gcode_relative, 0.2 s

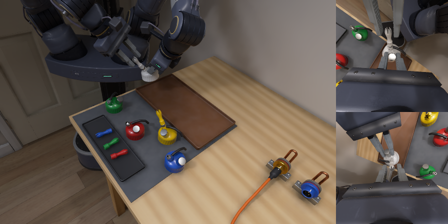R 371 211 171, -16 59 -79, 78 -42 -47, 28. L 372 275 143, -44 -38 -81, -87 38 30, 21. Camera 986 299 545, -71 5 -70, -1 100 8

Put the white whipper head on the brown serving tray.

T1 G91 G1 X3.6 Y-14.3 Z19.0
T2 G91 G1 X0.0 Y0.0 Z0.0 A0.0 B0.0 C0.0 S0.1
